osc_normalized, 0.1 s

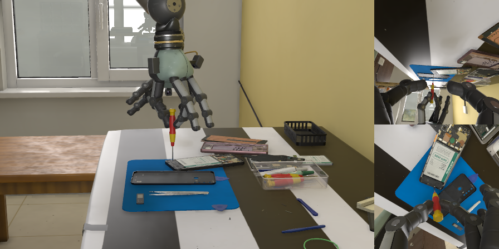R 342 50 806, 5 -8 -100, 73 -67 9, 6, tips 0 -13 144, 23 78 145, 0 11 146, -23 78 145. L 347 263 786, 0 -71 -70, 100 0 0, 29, tips 0 25 129, 23 -102 129, 0 -22 131, -23 -103 129. Base. Camera 307 -1061 1051, 6 97 -22, 100 -6 0

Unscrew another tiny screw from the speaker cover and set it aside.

[0.000, 0.000, 0.000, 0.001, -0.004, -0.352, 1.00, 0.000, 0.000, 0.000, 0.000, 0.000, 0.000, 0.000, 0.000, 0.000, 0.000, 0.000, 0.000, 0.000, 0.000, 0.000, 0.000, 0.000, 0.000, 0.54, 0.000, 0.000, 0.000, 0.000, 0.000, 0.000, 0.000, 0.000, 0.000, 0.000, 0.000, 0.000, 0.000, 0.000, 0.000]
